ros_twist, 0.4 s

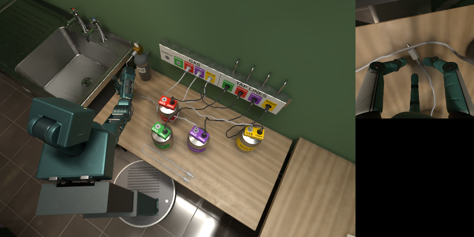R 598 30 46, 10 -3 -99, 29 -96 5, 42, tips 0 -29 152, 25 15 153, -25 15 153. Base. Camera -163 -321 1293, 41 1 -91, -3 -100 -2

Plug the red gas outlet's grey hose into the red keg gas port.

twist: {linear: {x: 0.009, y: 0.004, z: -0.065}, angular: {x: 0.00, y: 0.00, z: -0.01}}
gripper: {position: 0.042}
thumb: {thumb_x: 0.000, thumb_y: 0.000, thumb_z: 0.000}
index: {index_x: 0.000, index_y: 0.000, index_z: 0.000}
middle: {middle_x: 0.000, middle_y: 0.000, middle_z: 0.000}
cmd_vel: {linear: {x: 0.000, y: 0.000}, angular: {z: 0.000}}
